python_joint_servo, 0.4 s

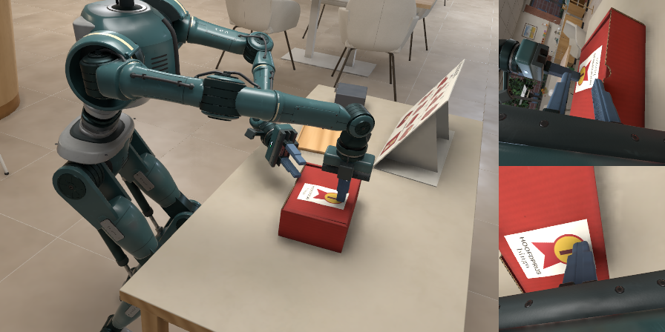R joints 96 22 -115 45 -67 77 121, 627 -238 93, 1 5 -100, 98 -21 0, 0. L joints 80 12 -113 91 139 29 -136, 516 -161 111, 54 -83 -14, -18 5 -98, 30. Torso joints 337. Base. Camera 485 -1216 746, -8 85 -52, 99 13 7
right.servo_j([1.677, 0.392, -2.007, 0.793, -1.171, 1.342, 2.111])
right.gripper.move(0.000)
left.servo_j([1.389, 0.218, -1.970, 1.580, 2.429, 0.515, -2.371])
left.gripper.move(0.030)
torso.move(0.337)
base.move(0.000, 0.000, 0.000)

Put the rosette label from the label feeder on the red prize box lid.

right.servo_j([1.772, 0.491, -2.071, 1.053, -1.156, 1.291, 2.234])
right.gripper.move(0.013)
left.servo_j([1.480, 0.379, -2.013, 1.824, 2.484, 0.574, -2.420])
left.gripper.move(0.066)
torso.move(0.335)
